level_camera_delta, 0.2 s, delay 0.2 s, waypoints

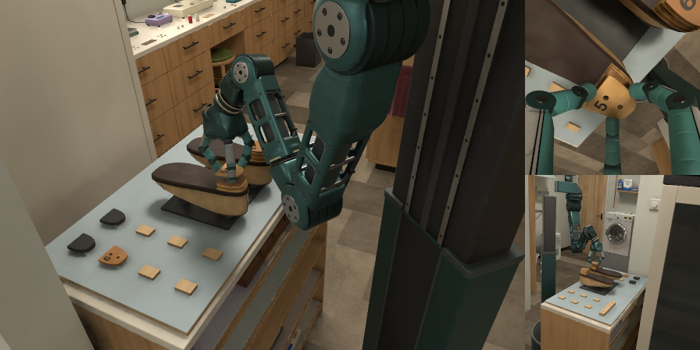R -98 505 769, 0 100 0, 94 0 -34, 45, tips 0 -31 151, 27 16 152, -27 15 152. Base. Camera 664, -3 57 82, 100 5 0

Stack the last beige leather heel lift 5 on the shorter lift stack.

R500514501500499501486t500511496i485491494m514492494 B500500500
